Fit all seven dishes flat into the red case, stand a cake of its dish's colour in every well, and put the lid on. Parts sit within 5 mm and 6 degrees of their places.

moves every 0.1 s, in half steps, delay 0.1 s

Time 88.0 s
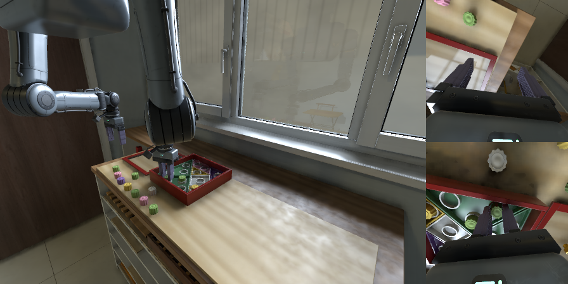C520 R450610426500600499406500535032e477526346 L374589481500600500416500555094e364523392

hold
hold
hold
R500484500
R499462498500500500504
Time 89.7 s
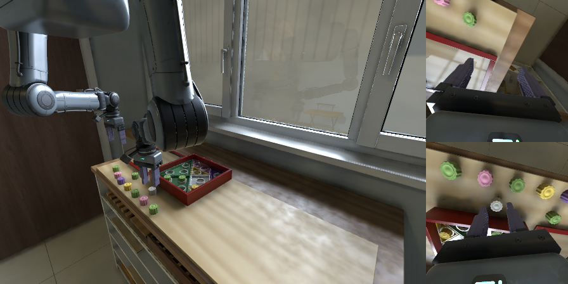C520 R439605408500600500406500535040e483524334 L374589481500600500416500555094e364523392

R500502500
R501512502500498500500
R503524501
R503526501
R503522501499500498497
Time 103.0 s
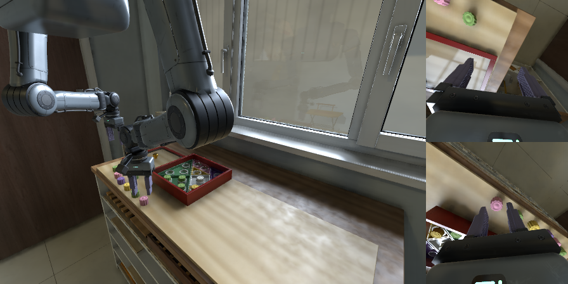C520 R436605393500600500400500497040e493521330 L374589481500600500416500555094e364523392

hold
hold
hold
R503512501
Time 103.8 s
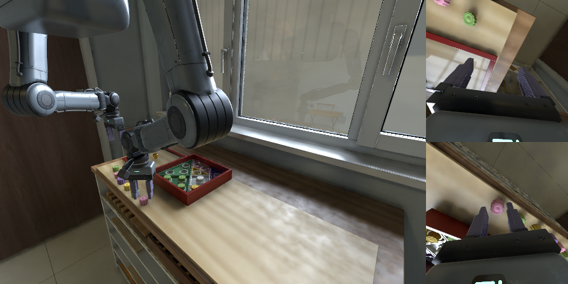C520 R436610393500600500400500496040e493521332 L374589481500600500416500555094e364523392

R500516500
R500510500
hold
R500500500500500500497
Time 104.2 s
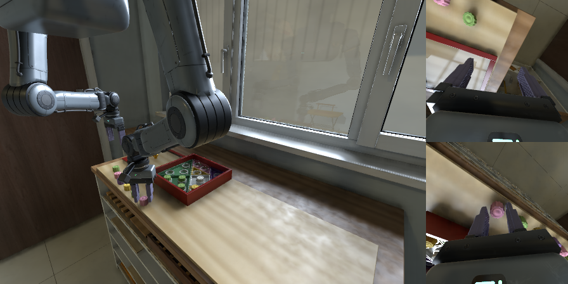C520 R436613393500600500400500496037e492522333 L374589481500600500416500555094e364523392

hold
R500500500500500500497
hold
R500500500500500500497
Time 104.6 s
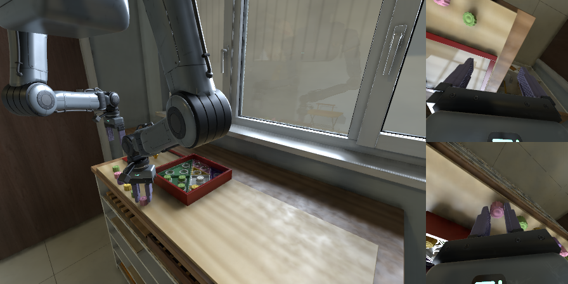C520 R436613393500600500400500496031e492522333 L374589481500600500416500555094e364523392

hold
R500500500500500500497
R500496500
R500480500
R503460501500502500497
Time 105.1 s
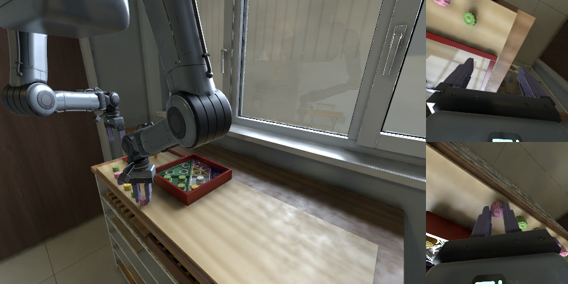C520 R436613394500600500400500496027e492522333 L374589481500600500416500555094e364523392

R509438510500508500500
R520426523500514500500
R541444548500520500497
R561468570500528500500
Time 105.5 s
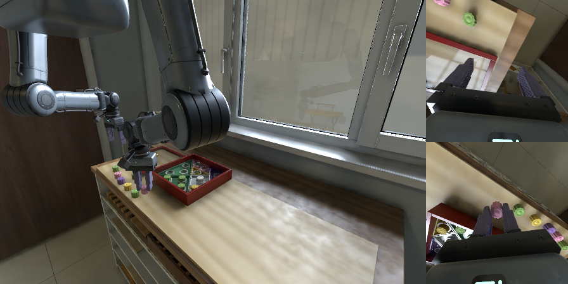C520 R438600396500600500400500502026e490521327 L374589481500600500416500555094e364523392

R573486581500530500500
R575498581500530500500
R575500581499530498500
R576500583499532498500
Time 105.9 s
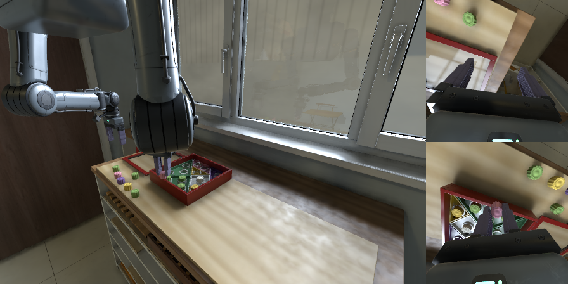C520 R453596413499600500403499524025e476523328 L374589481500600500416500555094e364523392

R576500583500532500500
R573500581502530499500
R573498581501530497500
R575498581499530498500
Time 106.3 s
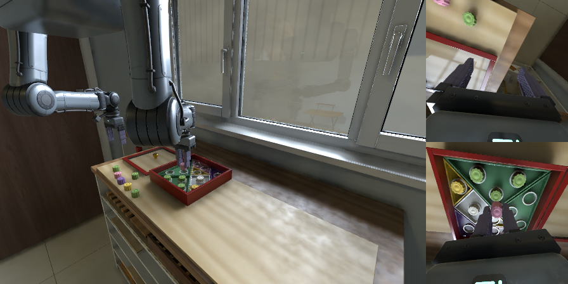C520 R470596431499600500412499547025e471526343 L374589481500600500416500555094e364523392

R569502576500528500500
R560506567502524499500
R543512547501518497500
R526518527499510498500
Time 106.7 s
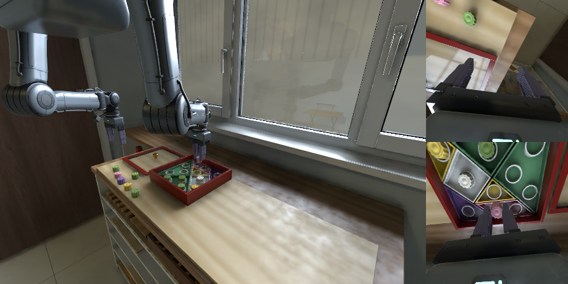C520 R485596448499600500424500564025e473526360 L374589481500600500416500555094e364523392

R510512511500504500500
R503504503
hold
hold
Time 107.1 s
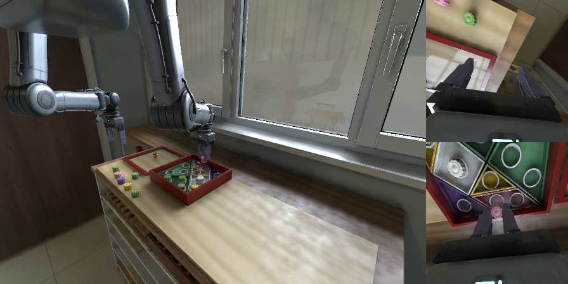C520 R488599452500600500427500568025e475525365 L374589481500600500416500555094e364523392

hold
hold
R501518502
R501536502
R503538501
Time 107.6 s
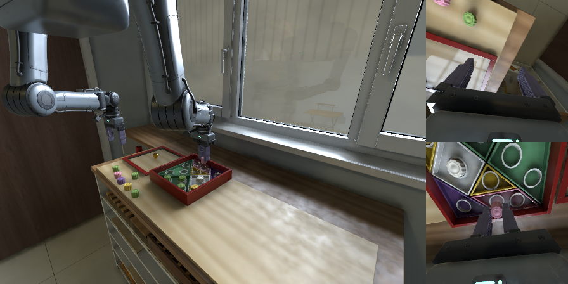C520 R488601452500600500427500568025e475525366 L374589481500600500416500555094e364523392

R502534499
R500528500
R500520500500500500512
R500510500e511500503
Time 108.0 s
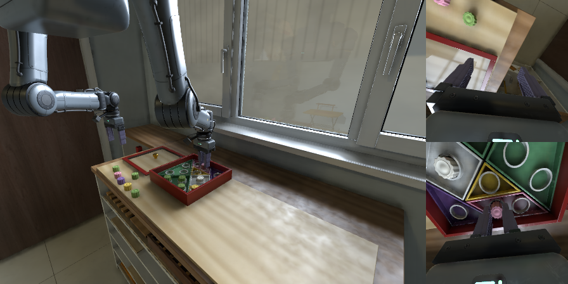C520 R489609452500600500427500568025e477524368 L374589481500600500416500555094e364523392

Re510500499
hold
hold
R498500501
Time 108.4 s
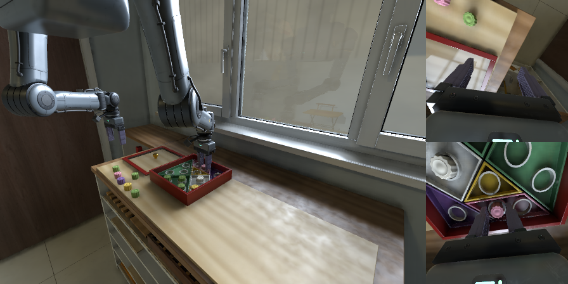C520 R489610452500600500427500568037e478524368 L374589481500600500416500555094e364523392

hold
hold
R500488500
R500476500
R500466500
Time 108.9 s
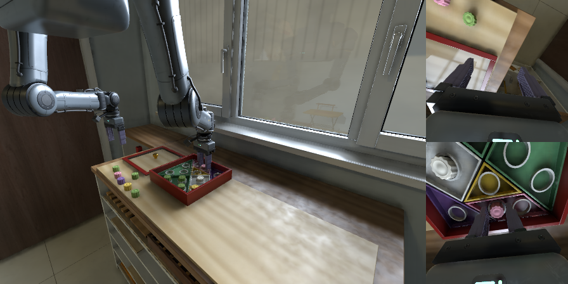C520 R488609452500600500427500568037e478524368 L374589481500600500416500555094e364523392

R500458500
R500460500
R500472500
R500486500
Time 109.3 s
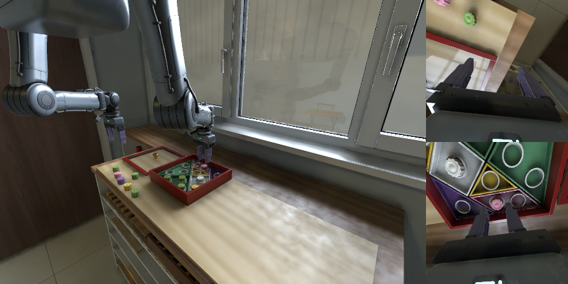C520 R489600452500600500427500568037e476525365 L374589481500600500416500555094e364523392

R500496500
hold
hold
B500503499
B499511495
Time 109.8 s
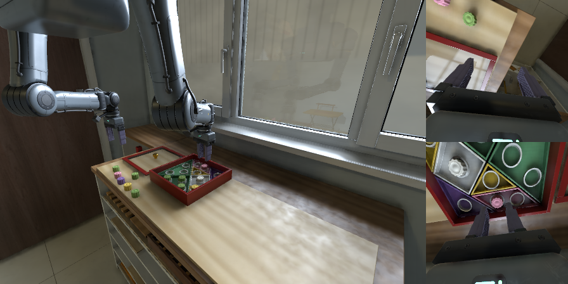C520 R489599452500600500427500568037e476525365 L374589481500600500416500555094e364523392

B499522489
B498534483
B498544479
B498551475
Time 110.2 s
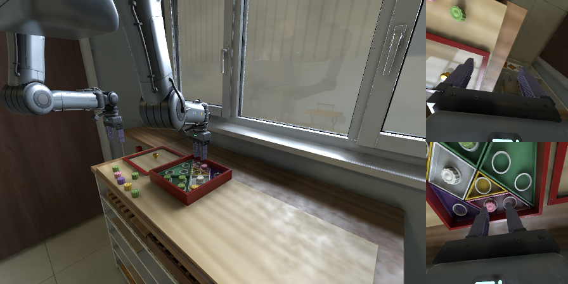C520 R482598455500600500429500571037e467525368 L369589488500600500419500558094e357523398

B498557472
B498561470
B497563469
B497562469
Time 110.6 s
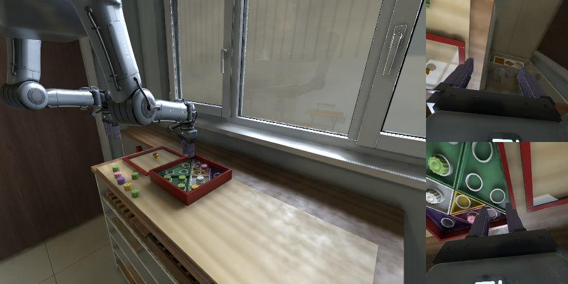C520 R466599462500600500436500577037e445525376 L356589505500600500424500565094e337523416

R502500499499500498500 B498560470
B498555473
B498549476
B498540480
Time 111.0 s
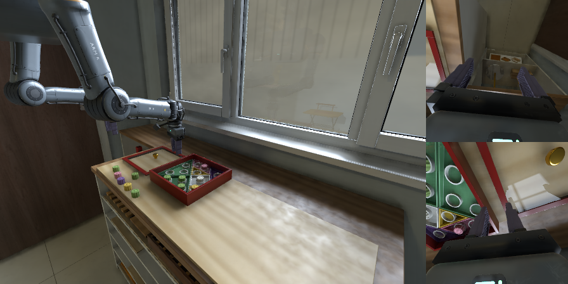C520 R451599471500600500443500582037e423525388 L346589524500600500430500572094e319523437

B499530485
B499519491
hold
hold
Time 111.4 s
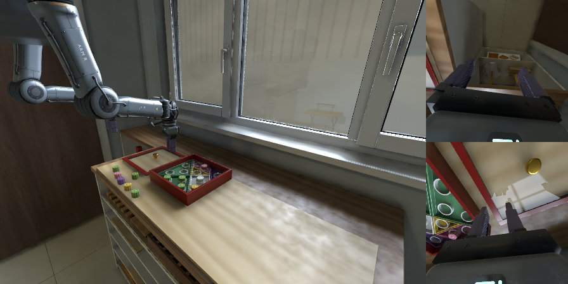C520 R445599476500600500447500585037e411525394 L342589533500600500433500574094e310523449

hold
hold
hold
hold
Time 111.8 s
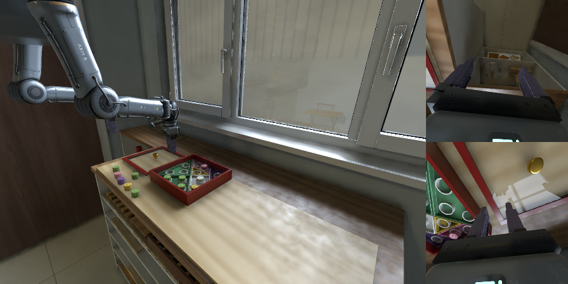C520 R446599475500600500446501584037e411525394 L342589532500600500433500574094e310523448

hold
R489500487500504500503
R474500473500510500500
R455502452500518500500
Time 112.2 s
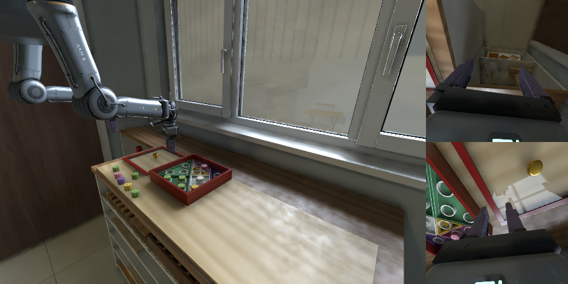C520 R444598474500600500449500586037e410525393 L342589532500600500433500574094e310523449

R441502437500524500500
R431502426500528500500
R428502421500530500500
R425502419500532500500
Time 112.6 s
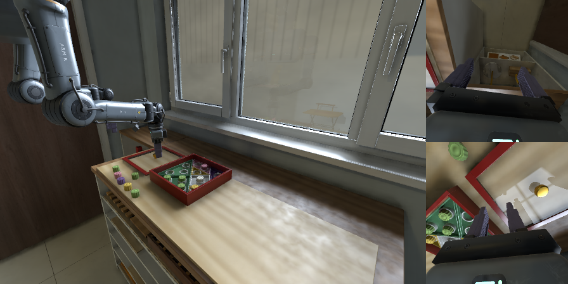C520 R430599459500600500466500594040e402527378 L342589532500600500433500574094e310523449

R428504421500530500500
R432512428500528500500
R441520437500526500500
R461528458500520500500
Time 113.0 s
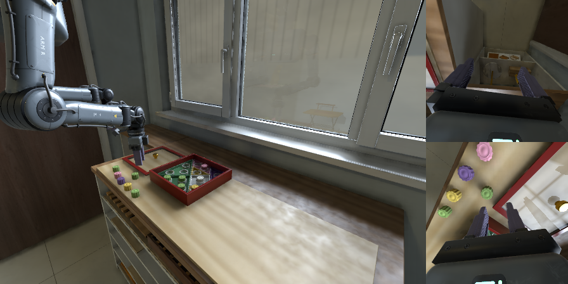C520 R415600442501600500488500599040e396523358 L342589532500600500433500574094e310523449

R483530480500512500500
R494518496
R498506501
hold
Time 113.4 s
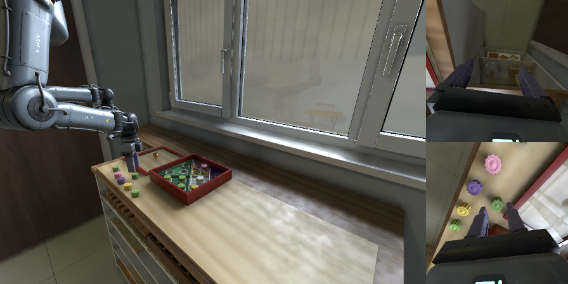C520 R411605437501600500496500600040e395522353 L342589532500600500433500574094e310523449

hold
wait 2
R502500499
R504500499
hold
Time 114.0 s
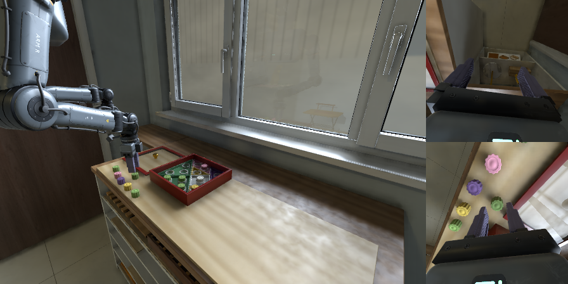C520 R411605437501600500496500600040e395522353 L342589532500600500433500574094e310523449

hold
hold
R498512501501500502500
R498524501
R496524501
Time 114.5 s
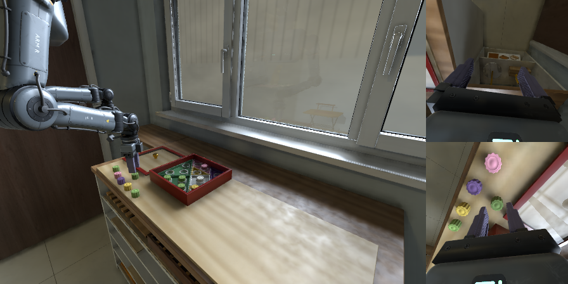C520 R411606437500600500496500600040e394522354 L342589532500600500433500574094e310523449

R500520500500500500497
R500520500
R500516500
R500510500
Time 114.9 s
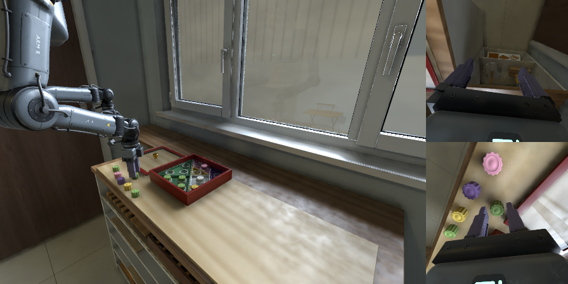C520 R411612437500600500496500600040e393522355 L342589532500600500433500574094e309523449

hold
R500500500500500500497
hold
R500500500500500500497
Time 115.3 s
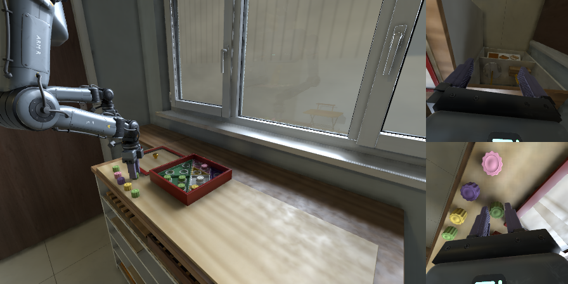C520 R411613437500600500496500600034e393522356 L342589532500600500433500574094e309523449

hold
R500500500500500500497
hold
R500500500500500500497
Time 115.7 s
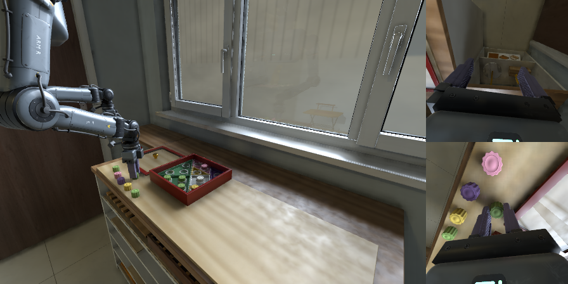C520 R411613437500600500496500600029e393522356 L342589532500600500433500574094e310523449

R500496500
R500482500
R502462499500500500497
R513440500
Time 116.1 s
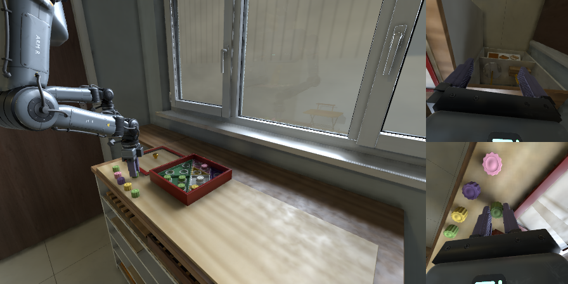C520 R411610437500600500496500600026e393522355 L342589532500600500433500574094e310523449

R530426503500504500500
R561442507498514501497
R587466509498526501500
R601484513500532500500
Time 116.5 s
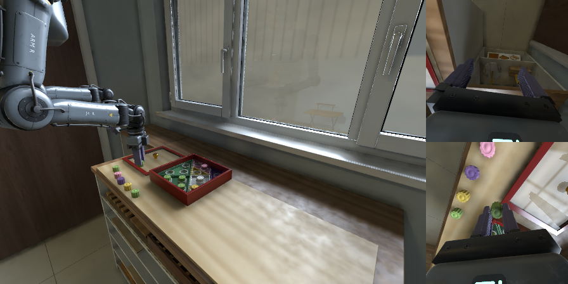C520 R421597438499600500504500600025e391522354 L342589532500600500433500574094e310523449

R603498513500532500500
R596504511499530498500
R583506509499526498500
R559514506500520500500
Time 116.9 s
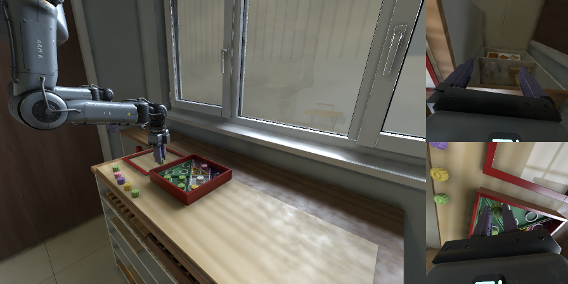C520 R443596441499600500527500596025e390525367 L342589532500600500433500574094e309523449

R535518503500512500500
R515512501
hold
hold
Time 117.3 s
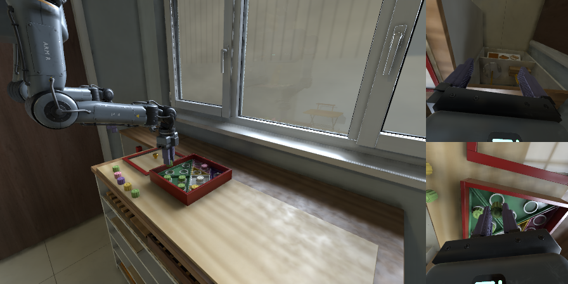C520 R450599442499600500535500594025e393526374 L342589532500600500433500574094e309523449

hold
hold
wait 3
R498518501
R496536501
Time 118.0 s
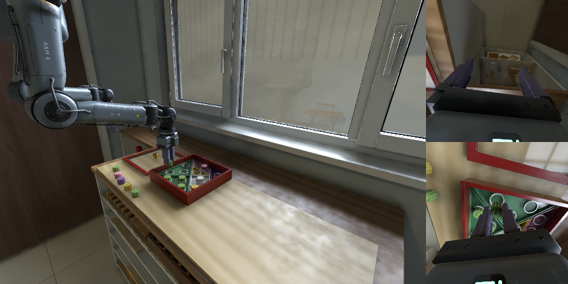C520 R450599442499600500535500594025e393526374 L342589532500600500433500574094e310523449

R496538501
R500534500499500498500e511500501
R502528499e513500500
R502520499500500500512e505502503
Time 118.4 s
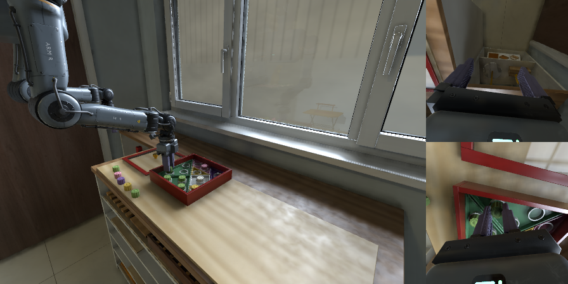C520 R449608442500600500535500594025e394526375 L342589532500600500433500574094e309523449

R498512501
R498504501
hold
hold
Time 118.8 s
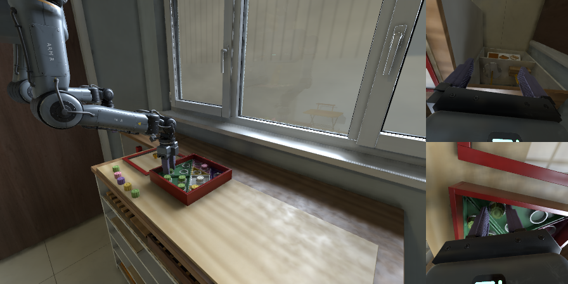C520 R449610442500600500535500594037e395526375 L342589532500600500433500574094e310523449

hold
R500484500
R500464500
R497444499
R486432496500500500503
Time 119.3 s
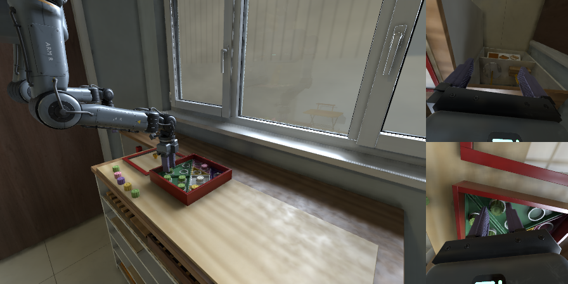C520 R449606442500600500535500594037e395526374 L342589532500600500433500574094e310523449

R456448487500492500500
R423476477500484500500
R406492470500482500500
R404498470500480500500
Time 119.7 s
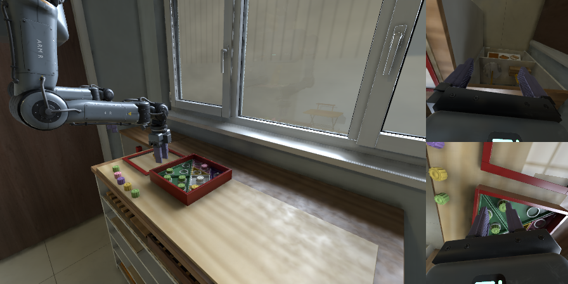C520 R440595439500600500529500596037e390524365 L342589532500600500433500574094e310523449

R407500474500478500500
R407502474500480500500
R407504472501480502500
R409510473501478502500
